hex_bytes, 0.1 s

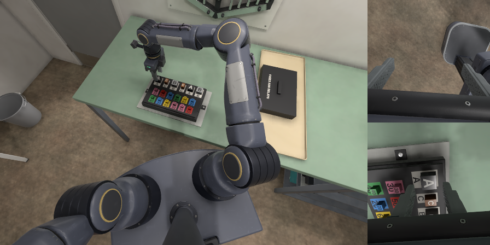R -126 645 543, 0 100 0, 33 0 95, 45. L -495 388 15, 0 100 0, 94 0 35, 110. Base. Head -15 66. Camera 744, 0 91 40, 100 0 0

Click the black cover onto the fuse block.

7258417AF7FD7FC89B9808018057FE800800800000800800800800800
